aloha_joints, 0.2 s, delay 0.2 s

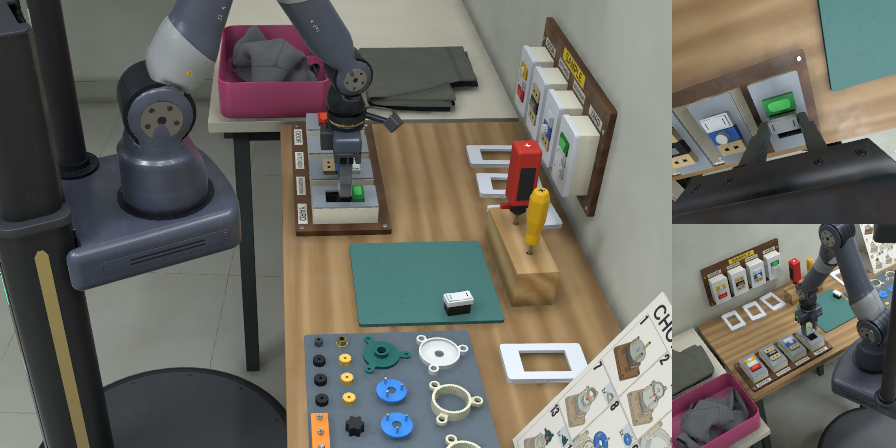R joints 9 34 115 0 31 15, 378 -51 79, -1 0 -100, -41 -91 0, 43. Torso joints 533. Base. Camera -271 -1237 943, 38 72 -58, 89 -46 2
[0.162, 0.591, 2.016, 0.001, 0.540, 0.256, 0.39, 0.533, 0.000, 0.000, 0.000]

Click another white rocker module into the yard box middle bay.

[0.163, 0.658, 2.015, 0.002, 0.478, 0.253, 0.30, 0.532, 0.000, 0.000, 0.000]
